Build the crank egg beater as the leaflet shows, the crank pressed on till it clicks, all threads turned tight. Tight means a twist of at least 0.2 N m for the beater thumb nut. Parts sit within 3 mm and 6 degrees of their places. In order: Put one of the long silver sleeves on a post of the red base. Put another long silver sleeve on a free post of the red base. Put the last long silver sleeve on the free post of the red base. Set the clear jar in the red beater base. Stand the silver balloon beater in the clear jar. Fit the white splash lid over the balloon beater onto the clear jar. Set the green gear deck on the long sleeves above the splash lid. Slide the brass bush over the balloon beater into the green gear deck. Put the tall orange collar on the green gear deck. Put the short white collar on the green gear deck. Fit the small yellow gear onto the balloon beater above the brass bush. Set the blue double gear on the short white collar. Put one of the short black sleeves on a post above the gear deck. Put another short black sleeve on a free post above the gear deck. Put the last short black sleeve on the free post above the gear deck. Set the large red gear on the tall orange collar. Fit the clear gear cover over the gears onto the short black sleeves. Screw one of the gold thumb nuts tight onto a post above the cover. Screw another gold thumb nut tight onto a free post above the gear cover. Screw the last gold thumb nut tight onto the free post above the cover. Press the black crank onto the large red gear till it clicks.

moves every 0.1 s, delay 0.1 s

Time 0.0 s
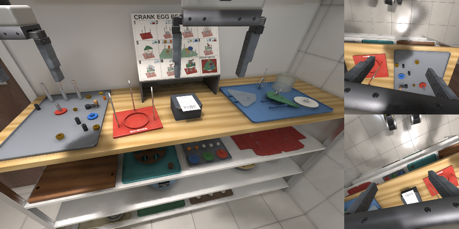C537 R518528316500600500400500499110e581492286 L424533324500600500400500499110e396485257

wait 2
L499499501501499500500
L498497503504499501500
L497494506507498501500
L496491508509497501500
L494489510511496502500
L493486512514496502500
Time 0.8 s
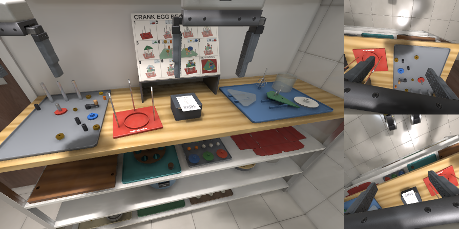C537 R518528316500600500400500498110e581492286 L422531327498599511400499495110e395484254

L492481514516496502500e497496484
L491477515519495502500e497495482
L492472515521495501500e496496480
L492467515523495500500e494498478
L492461515526496500500e494499477
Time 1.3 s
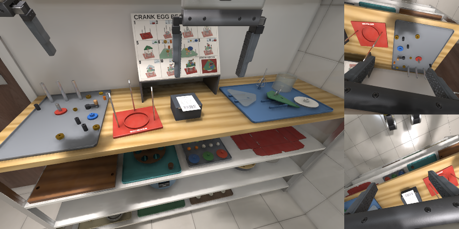C537 R518528316500600500400500498110e581492286 L418520334493592539401499486110e393483247

L494455513528497500500e493500475
L496449509530498499500e493502474
L499447506531500499500e493504474
L505459508527506504500e494505480
L512476512523512510500e495504488
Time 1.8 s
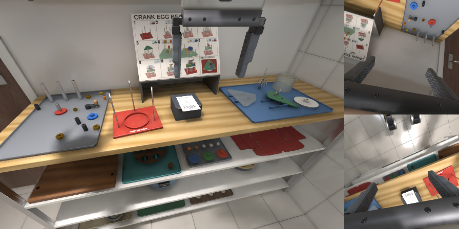C537 R518528316500600500400500499110e581492286 L416495340492559580402509484110e390483234

L520487512521516513500e496504491
L527490507520519514500e496505492
L535491500520522515500e495506492
L542495494519524515500e495506492
L549501486518527515500e495506492
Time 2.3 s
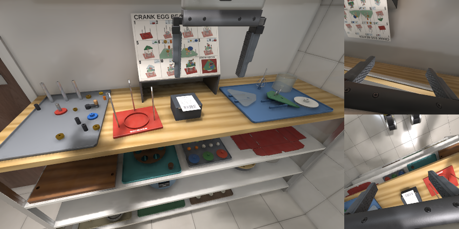C537 R518528316500600500400500499110e581492286 L428486344511523597402487514110e387486228

L554506476517529515500e495507492
L538497471520526514500e492512487
L509481470524519513500e487520481
L491475469526515513500e485526478
L490480468526514514500e485529481
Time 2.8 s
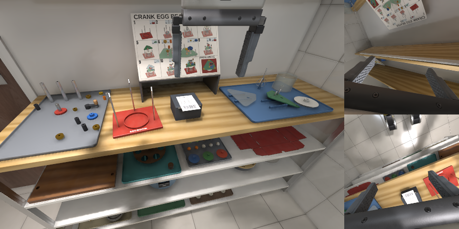C537 R518528316500600500400500498110e581492286 L447484331551497586425450543110e383492221

L495492467524514516500e486531486
L500501467522514517500e486533490
L504512468519515519500e487533495
L506522470517515521500e489532500
L508531473516515522500e490530503
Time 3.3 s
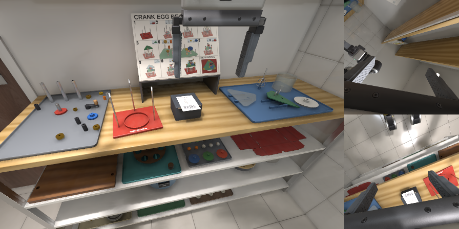C537 R518528316500600500400500498110e581492286 L445481313575484564456415530110e376508214

L510538476514515523500e491529507
L509543479512515525500e492527510
L508548483510514527500e494523514
L506550487509513528500e495520517
L503552491508512528500e496517519
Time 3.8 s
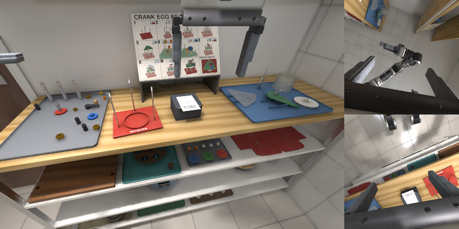C537 R518528316500600500400500498110e581492286 L450502301592509538505401512110e371523218

L499551495507511528500e496515520
L496549498506510529500e498512522
L492546501505508529500
L488542504504507528500
L484537506504506528500e501504521
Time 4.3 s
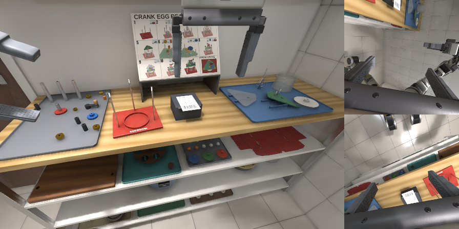C537 R518528316500600500400500499110e581492286 L449529298582552524555417494110e370530229

Re501498500 L482531509505504527500e501500519
Re501499499 L480526510505503526500e502497517
L479521511504502525500e503498517
L479516511503500523500e503496515
L479511510503499521500e502495512
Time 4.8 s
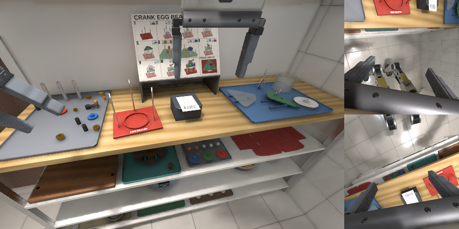C537 R518528316500600500400500499110e581492286 L439545303550583525587453483110e371531239

L480507510504499519500e503493511
L481504509503499517500
L483502508503499515500
L486501507503499513500
L489500506502499510500
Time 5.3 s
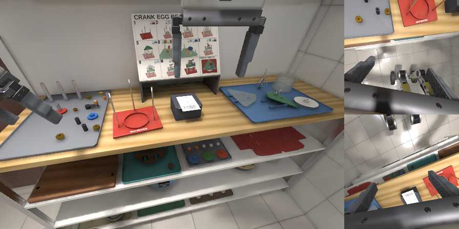C537 R518528316500600500400500498110e581491286 L429549308519593531598486483110e372528245

L491499504501498508500
L493498503501499505500e501496502
L496499502501500503500e500496499
hold
hold
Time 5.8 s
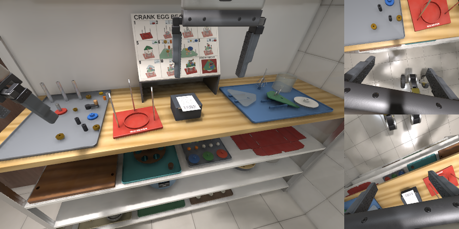C537 R518528316500600500400500498110e581491286 L424548310506594534599500484110e373527247

hold
B500500502
B501500509
B502500519
B503500530
R499500500 L499500499 B503500540
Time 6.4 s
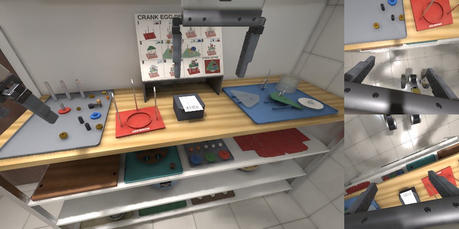C537 R518528316500600500400500498110e581491286 L424548310506594534599500484110e373526247

L499500499500499500500 B504500549
R499500500 B505500558
L499500500 B505501565
B506501570
B506500575
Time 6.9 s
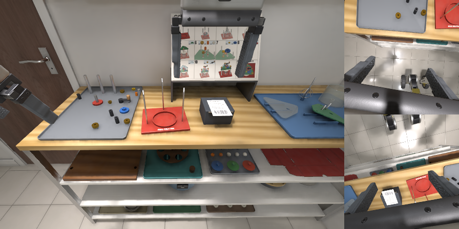C537 R518528316500600500400500498110e581491286 L424548310505594534599500485110e373527247

B507500578
R500500500 B507500580
B507501579
B506501578
B506501575
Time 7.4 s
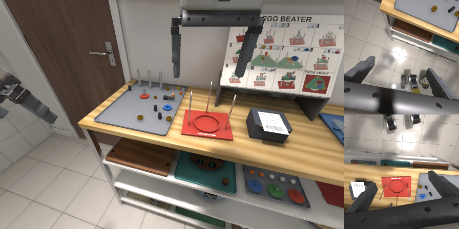C537 R518528316500600500400500498110e581491286 L424548310505594534599500485110e373527247

B506500571
B505500564
B505500557
B504500549
B503500541
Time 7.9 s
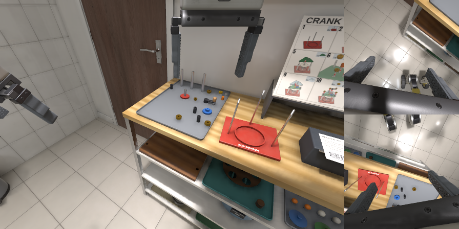C537 R518528316500600500400500498110e580491288 L424548310505594534599500485110e372527245

R501500500 L501500500 B503500531
B502500520
R501500500 L501500501
L501500501 B506500495
B519500479
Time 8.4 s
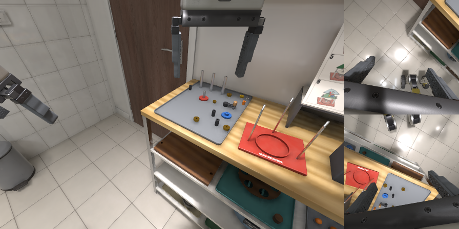C537 R518528316500600500400500499110e582491286 L424548310505594534599500485110e373527248

R501501502 L501501502 B534499462
R502502504 L501501504 B547498447
L502500502500501500500 B555497438
L501500501 B558497435
B557497436
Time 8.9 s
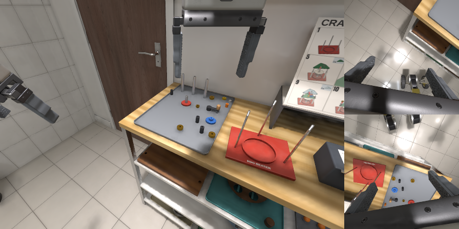C537 R519528316500600500400500499110e582492286 L424548310506594534599500484110e373526247

L500500500 B551497443
B540498454
B526499469
L499499497 B512499485
R498499497 L498499497 B502500492
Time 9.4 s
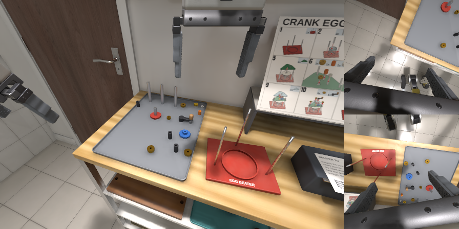C537 R519528316500600500400500498110e581491285 L424549310506594533599500484110e373526247

R499499498 B498500487
B499500474
L502500501 B500500461
B501500450
R501500500 B500500442
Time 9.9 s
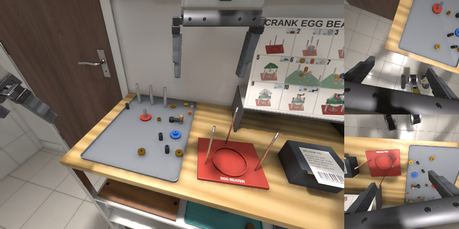C537 R518528316500600500400500498110e581491286 L424548310506594534599500484110e373527247

L500500500 B500500435
B500500428
B501500424
B500500422
B500500422
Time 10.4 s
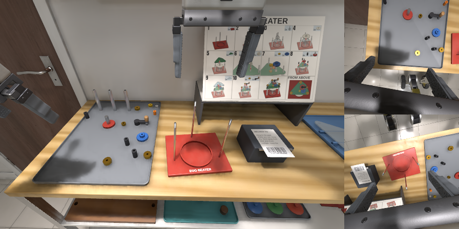C537 R519528316500600500400500499110e584492283 L424548310506594534599500484110e374527251

B500500423
B500500427
B500500432
B500500439
B500500447
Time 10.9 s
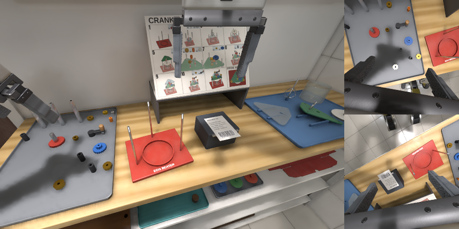C537 R519528316500600500400500498110e583492284 L424548310506594534599500484110e374527250

B500500457
B500500468
B500500479
R499500500
L499500499
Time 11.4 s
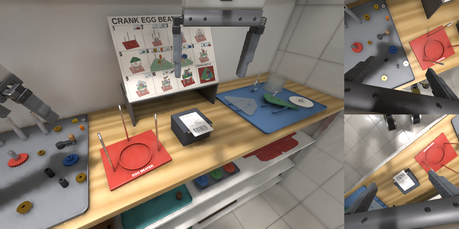C537 R519528316500600500400500498110e581492286 L424548310506594534599500484110e373527247

hold
hold
hold
R508503499499513500500 L493502506499502500460
R516507497497526500500 L485505514498504500460
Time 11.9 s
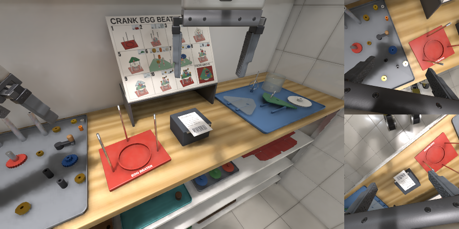C537 R518528316500600500400500498110e581492286 L424548310506594534599500484110e373527247

R521509497496531501500 L477508521498506501464
R522509498496533501500 L471510526497507501500
R521509497496534502500e521501488 L467511530497508501500
R520509497497533502500e522501486 L465512532497509501500
R521509497497533502500e522504486 L464512532497509501500
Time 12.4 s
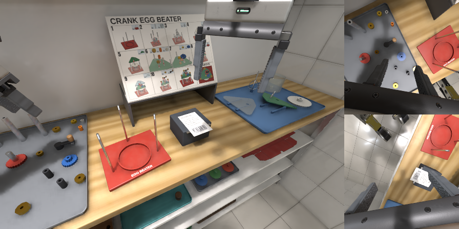C537 R529532314496600494415500552110e591493281 L411553322509595529596500473056e373528249

R521509498497533503500e522506486 L464511532497509502500
R521508499498534503500e523506484 L464511532496509502500
R521508498498534503500e523507483 L464511532497509502500
R520509498498533504500e522508482 L464512532497509502500
R520509499499533504500e522509481 L464512532497509503500
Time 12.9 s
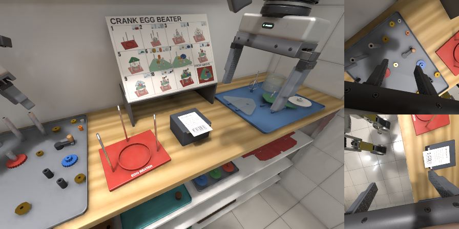C537 R540537313487599495462500592110e603496273 L392559339511597520590499457056e377528260

R521509500500533504500e521509480 L468513529498508503500
R521509500500533504500 L474514524498507502500
R521508499500534504500 L484515514
R521508500501534504500 L494515506
R522508500501533503500 L498509502501500501500
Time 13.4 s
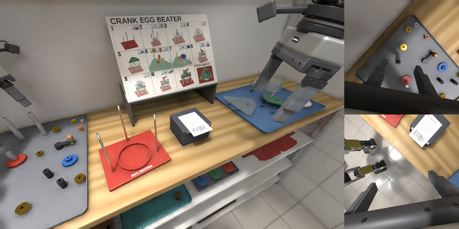C537 R552542313479598507530500595110e617503260 L377567352510599514584499445056e388528276

R522509500501533503500 L500503501
R523509500502534503500e514513479
R523509500503534503500e513513478
R523508500503533502500
R523509500503533502500
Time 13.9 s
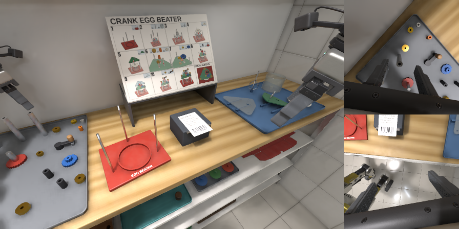C537 R563547313481596522576500565110e623510251 L377569353510598515584500445056e388528276

R522509500503532501500e508520491
R520507500503528501500e506516492
R512504500502517500500
R504501500
hold
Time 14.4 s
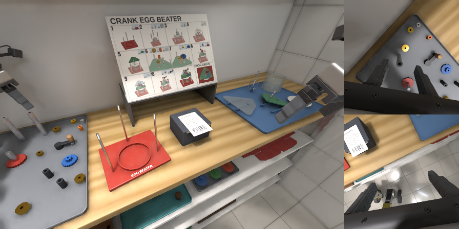C537 R573551313493594534598500519110e627517245 L377569353510598515584500445056e388528276

hold
L498508500500500500478
L497517500
L497523500
L499525500
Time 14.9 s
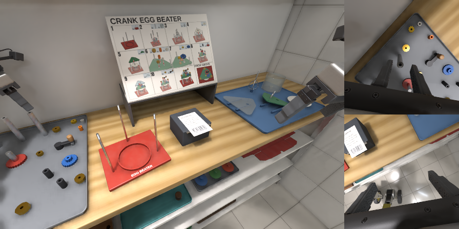C537 R574551313494594534598500519110e627517245 L376572353509598514584500445034e387530276

L500523500
L500518500
L500510500
hold
hold
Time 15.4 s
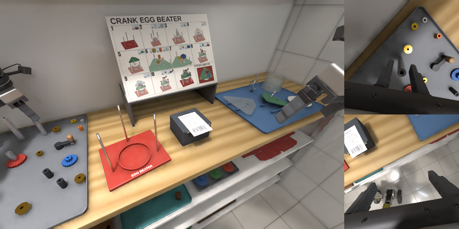C537 R574551313494594534598500519110e627517245 L376583353510598514584500445034e386534275

L500500500500500500466
hold
hold
hold
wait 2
L500494500
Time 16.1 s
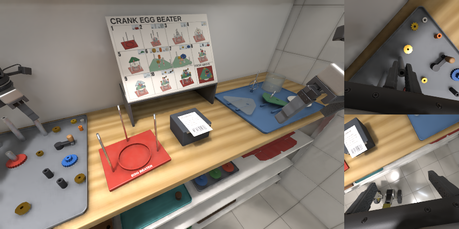C537 R574551313494594534598500519110e627517245 L376583353510598515584500445015e386534275

L500488500
L500482500
L500479500
L500481500
L500486500
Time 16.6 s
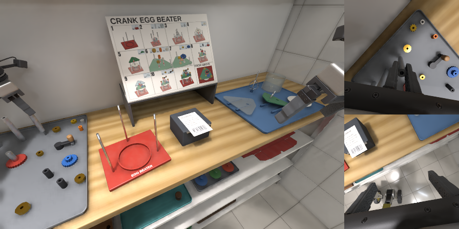C537 R574551313494594534598500519110e627517245 L376576353510598515584500445015e387531275

L500493500
hold
hold
hold
L511496498
L523492495
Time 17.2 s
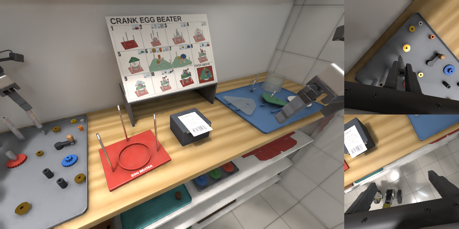C537 R574551313494594534598500519110e627517245 L376572353510598515584500445015e387530276

L535487492500501500500
L543485490
L548483489
L549482489500501500500
L550482489e501492500
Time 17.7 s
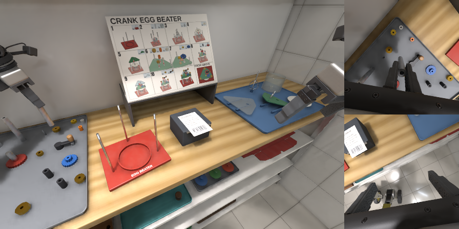C537 R574551313494594534598500519110e627517245 L395566349509598515583500445015e384529271

L550483489e504491505
L550483489499501499500e506492507
L549483489
L549482489500501499500
L549482489500501500500
